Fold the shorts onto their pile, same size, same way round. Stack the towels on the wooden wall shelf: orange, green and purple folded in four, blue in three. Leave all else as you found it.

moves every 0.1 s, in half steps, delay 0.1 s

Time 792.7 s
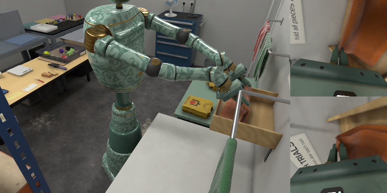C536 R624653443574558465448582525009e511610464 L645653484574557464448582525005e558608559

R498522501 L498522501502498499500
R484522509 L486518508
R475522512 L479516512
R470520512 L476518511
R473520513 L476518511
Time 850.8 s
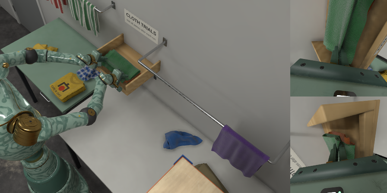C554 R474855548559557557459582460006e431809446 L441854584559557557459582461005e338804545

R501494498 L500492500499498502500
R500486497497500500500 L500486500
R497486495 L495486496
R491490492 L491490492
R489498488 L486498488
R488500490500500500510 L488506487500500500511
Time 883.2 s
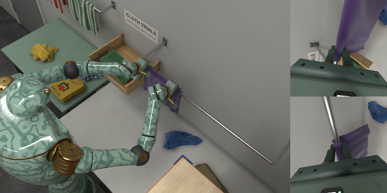C554 R546800479555564553454576455023e496799388 L511799514555564553454577455023e410778496

hold
R498500499500500500497 L498500499500500500497
hold
hold
hold
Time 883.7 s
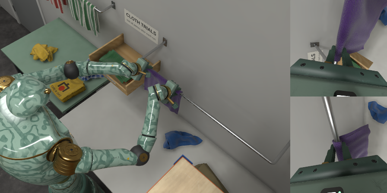C554 R546800479555564553454577455021e496799388 L511799514555564553454577455021e410778496

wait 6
R497498497 L497498497
R494496495 L495496496
R492496493 L494494495
R492494493 L492492493
R491492492 L491492492
R489492491 L491492492
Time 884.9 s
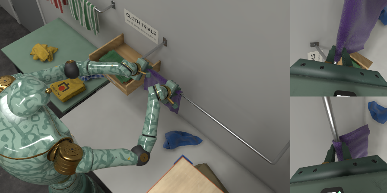C554 R546800479555564553454576455021e496799388 L511799514555564553454576455021e410778496

R489492491 L491492492
R491492492 L491492492
R489492491 L491490492
R489490491 L492490491
R489492491 L492490491
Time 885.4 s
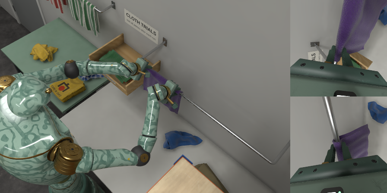C554 R545799478555564553454577455021e496799387 L510798514555564553454576455021e409779497

R489492491 L492490491
R491494492 L492490491
R492496493499500502497 L494492492
R498498496499500502497 L495496496500500500497
R500498497500500500497 L498498499500500500497
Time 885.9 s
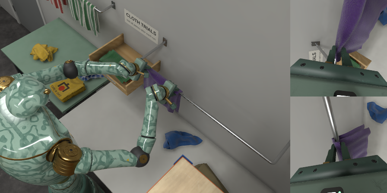C554 R543797477555564553454576455016e496799387 L508797512555564553454577455018e409779497

R498498499500500500497 L498498499500500500497
R497498497500500500497 L497496497
R496496499 L497496497500500500497
R497496497500500500497 L497496497
R497496497 L497498497500500500497
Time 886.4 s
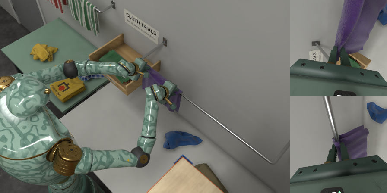C554 R543797476555564553454576455013e497798386 L508796512555564553454577456012e409779498

R497496497500500500497 L496498499
R494496498 L496498499500500500497
R495494496 L497496497
R495494496 L495496496
L495494496
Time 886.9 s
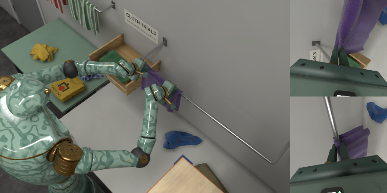C554 R542796475555564553454576455012e497798386 L507795511556564553454577456006e409779498

R497496497
hold
hold
hold
hold
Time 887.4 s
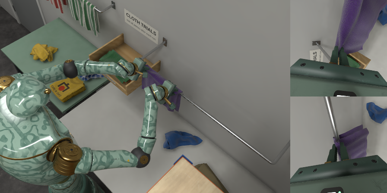C554 R542795475555564553454576455012e497798386 L507795511555564553454577456006e409779498

hold
hold
hold
hold
hold
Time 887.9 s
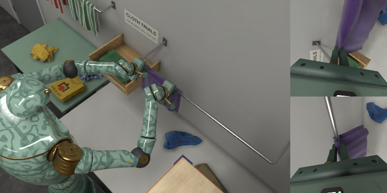C554 R542795475555564553454576455012e497798386 L507795511555564553454577456006e409779498

hold
hold
hold
hold
hold
R495490496500500500496 L495490496500500500504
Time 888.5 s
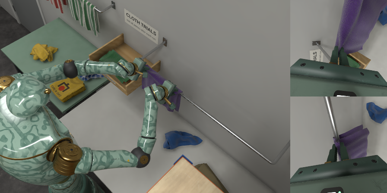C554 R542795475555564553454576455012e497798386 L507795511555564553454577456006e409779498

R492482493 L492480493
R488470490 L488470490
R483460486501500498497 L485462484501498498500
R483456483 L482458484e498484506
R482458481501500498500 L483458483
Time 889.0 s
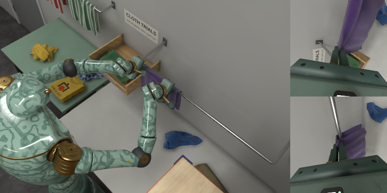C554 R539789473556564553454577455005e498796385 L505789508556563554455577456005e408778499

R480460483 L483460483501500498500
R480460483501500498500 L482460481
R482460481501500498504 L479460482501500498500
R480462480501500498500 L480460480503500500500
R479462479503500497500 L480462480504498498500
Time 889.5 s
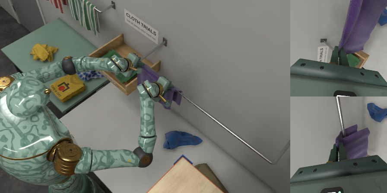C554 R535778468556562554456578456005e500792384 L500778504556562554455578456005e408774500

R477464480 L479462479
R476464479503500500500e504488495 L477464478503500497500
R476466476503500500500 L476466476
R474468475501500498500 L474468478501500498500
R474470475501500498500 L474468475503500497500
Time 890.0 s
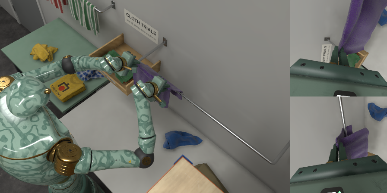C554 R529769463557560556457580458005e501789382 L494769498557560556457580458005e409772499

R473472474503500497500 L473472474
R473476474 L473476474503500497500
R474482478501500498500 L477480478
R482486484 L483484483
R491492492 L489492491
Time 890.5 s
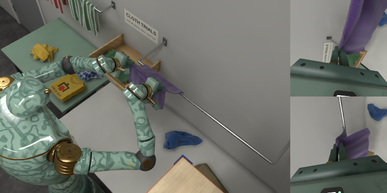C554 R523763456559558557459582460005e502784377 L488763492559558557459582460005e409772499

R497496497
L500500500
R500500500501500498500 L500498500501500498500
hold
R498498499
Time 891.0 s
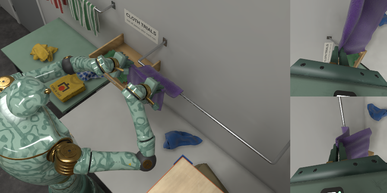C554 R522763456559558557459582460005e503783376 L487762492559557557459582460005e409772498

hold
hold
hold
hold
hold
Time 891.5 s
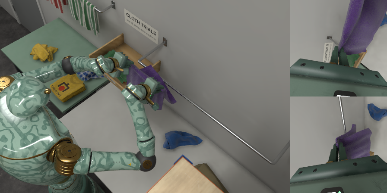C554 R522762456559558557459582460005e503783376 L487762492559557557459582460005e409772498

hold
hold
hold
hold
hold
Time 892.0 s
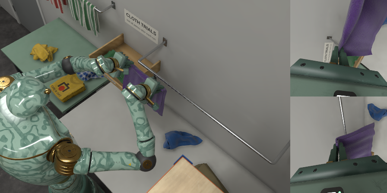C554 R522762456559558557459582460005e503783376 L487762492559557557459582460005e409772498

hold
hold
hold
hold
hold
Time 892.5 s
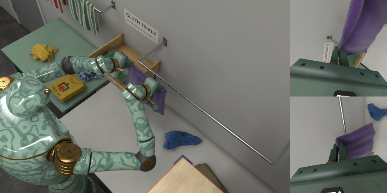C554 R522763456559558557459582460005e503783376 L487762492559557557459582460005e409772498

hold
hold
hold
hold
hold
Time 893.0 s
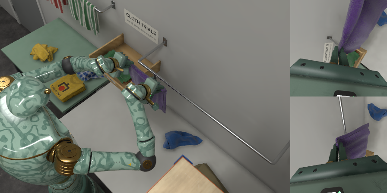C554 R522762456559558557459582460005e503783376 L487762492559557557459582460005e409772498

hold
hold
hold
hold
hold
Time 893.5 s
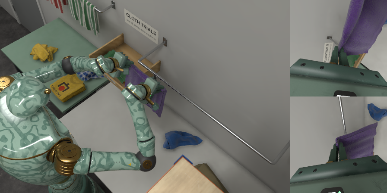C554 R522762456559558557459582460005e503783376 L487762492559557557459582460005e409772498

hold
hold
hold
hold
hold
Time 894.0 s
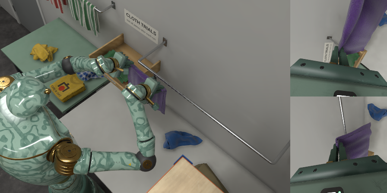C554 R522762456559558557459582460005e503783376 L487762492559557557459582460005e409772498

hold
hold
hold
hold
hold
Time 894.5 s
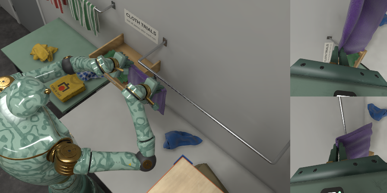C554 R522762456559558557459582460005e503783376 L487762492559557557459582460005e409772498

hold
hold
hold
hold
hold
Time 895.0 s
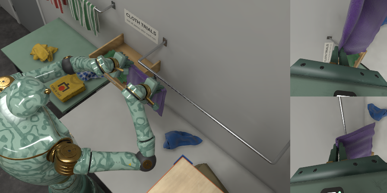C554 R522763456559558557459582460005e503783376 L487762492559557557459582460005e409772498

hold
hold
hold
hold
hold
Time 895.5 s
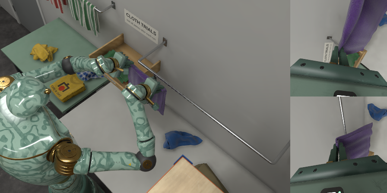C554 R522762456559558557459582460005e503783376 L487762492559557557459582460005e409772498

hold
B500502500
B498508500
B496517500
B494526500
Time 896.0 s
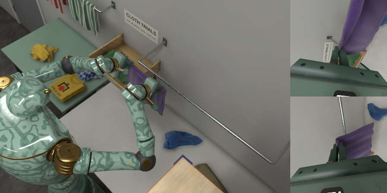C554 R521763457558558557459582460005e502783377 L487762492559558557459582460005e408772499

B493534500
B491541500
B490546500
B489549499
B489551499
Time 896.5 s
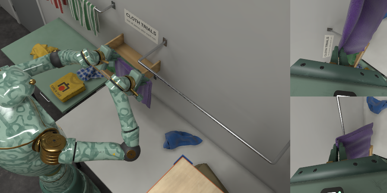C554 R503763468559558557459582460005e486783387 L469762504559557557459582460005e393772509

B489552500
B489550500
B490546500
B491541500
B492535500
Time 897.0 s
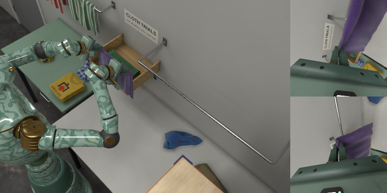C554 R481762483559558557459582460005e464783402 L446762519559557557459582460005e371772524

B494527499
B496518500
B498509500
hold
hold
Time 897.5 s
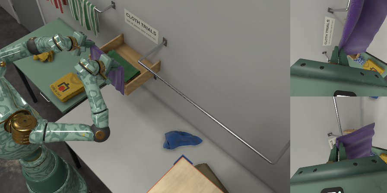C554 R472762489559558557459582460005e453783409 L437762525559557557459582460005e360772531

hold
hold
hold
hold
hold
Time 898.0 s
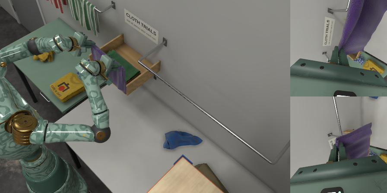C554 R473762489559558557459582460005e453783409 L438762525559557557459582460005e360772531

hold
hold
hold
hold
hold
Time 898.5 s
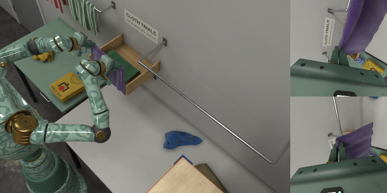C554 R473762489559558557459582460005e453783409 L438762524559557557459582460005e360772531

hold
hold
hold
hold
hold
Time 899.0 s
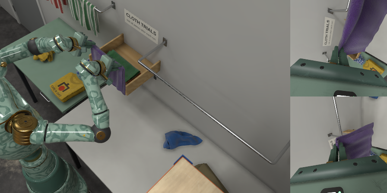C554 R473762489559558557459582460005e453783409 L438762524559557557459582460005e360772531

hold
hold
hold
hold
hold
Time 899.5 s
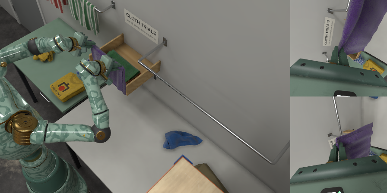C554 R473763489559558557459582460005e453783409 L438762524559557557459582460005e360772531

hold
hold
hold
hold
hold
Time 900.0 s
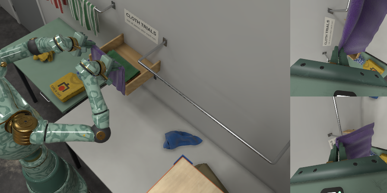C554 R473763489559558557459582460005e453783409 L438762524559557557459582460005e360772531

hold
hold
hold
hold
R492500509 L492500509
R487502521 L487502521
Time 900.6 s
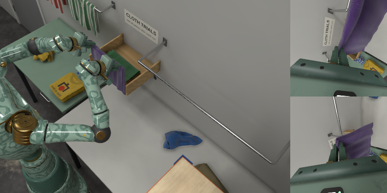C554 R473762489559558557459582460005e453783409 L438762524559557557459582460005e360772531

R480504535 L479506537
R475506547 L475508547
R474508551 L475510553
R477512551 L475512553
R480514551 L478514550
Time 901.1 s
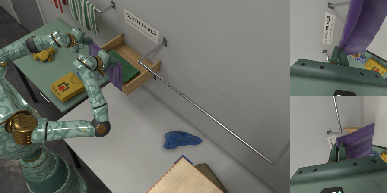C554 R467764499559558557459582460005e452783419 L433764535559557557459582460005e353776540

R481516550 L481516550
R484516549 L484518549
R484520549e483518541 L485520551
R485522551 L487522552
R488524550501500498500 L488524550
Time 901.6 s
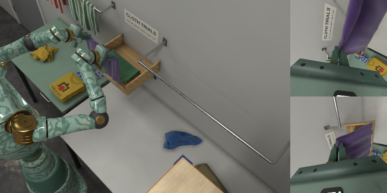C554 R464769511559558557459582460005e449785428 L429769547559557557459582460005e347780547

R492526549 L491526547
R495528546 L493528547
R496530544 L496532547
R499532544 L499534544
R503534542 L501534541
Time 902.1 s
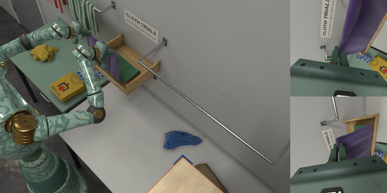C554 R462776524559558556459582460005e445788437 L427776560559558557459582460005e339785552

R506536539 L504536541
R510536538501498498500 L508538539
R514538536 L513538537
R518538534 L517538536
R519536533 L516538533
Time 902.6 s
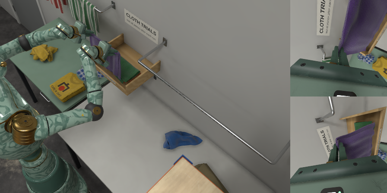C554 R464787536559558557459582459005e441791442 L430787572559558557459582460005e334789555

R517530526 L515530526
R512520516 L511522518
R506510508 L506510508
hold
hold
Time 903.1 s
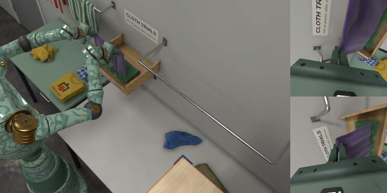C554 R468793542559558557459582459005e440792444 L433794577559557557459582460005e334790554

hold
hold
hold
L500498497
R498496499
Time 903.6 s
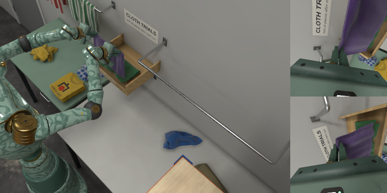C554 R468794542559558557459582459005e440792444 L433793577559557557459582460005e334790554

L500498497
hold
hold
hold
hold
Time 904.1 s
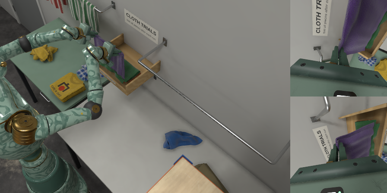C554 R468793542559558557459582459005e440792444 L433793577559557557459582460005e334790554

hold
hold
hold
hold
hold
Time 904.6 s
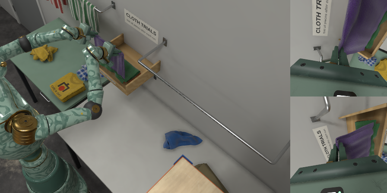C554 R468793542559558557459582459005e440792444 L433793577559557557459582460005e334790554

hold
hold
hold
hold
hold
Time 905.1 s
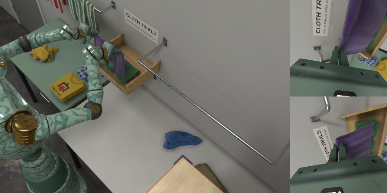C554 R468793542559558557459582459005e440792444 L433793577559557557459582460005e334790554

hold
hold
hold
hold
R501504498 L502504501
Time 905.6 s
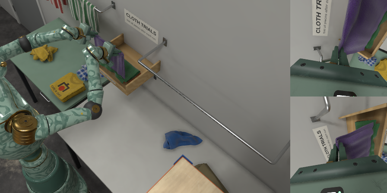C554 R468793542559558557459582459005e440792444 L433793577559557557459582460005e334790554

R504510501 L503510503500498500500
R507518504 L506516505
R509522508503502500500 L509520508
R512524510 L512524510501500498500
R512522513504500498500 L512524513
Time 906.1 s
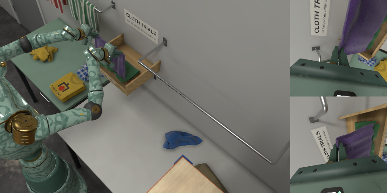C554 R469797542559557557459582460005e440793443 L435797578559558557459582460005e335791553

R512520513 L512520513504500498500
R514518512504500495500 L512518513505500497500
R515518513504500495500 L514518515504500495500
R515518513504500495500 L514518515504500495500
R514518515504500495500 L514518515504500495500
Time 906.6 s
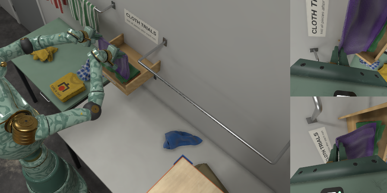C554 R473803546560555558461584462005e438794444 L438803582560555559461584462005e336792552

R514518515504500495500 L514520515504500495500
R514518515504500495500 L514520512504500495500
R515518513504500495500 L514520512504500495500
R514520512505500497500 L512520513504500495500
R514520512505500497500 L512518513504500495500
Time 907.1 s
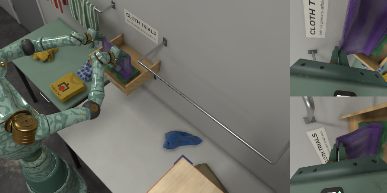C554 R477808550562551560463586465005e437795446 L442808586561551560464586464005e337793551

R514518512505500494500 L514520512504500495500
R515518513505500494500 L514520512505500497500
R515518513504500495500 L514520515505500497500
R514518512504500495500 L514518515504500495500
R512518513504500495500 L512518513504500495500
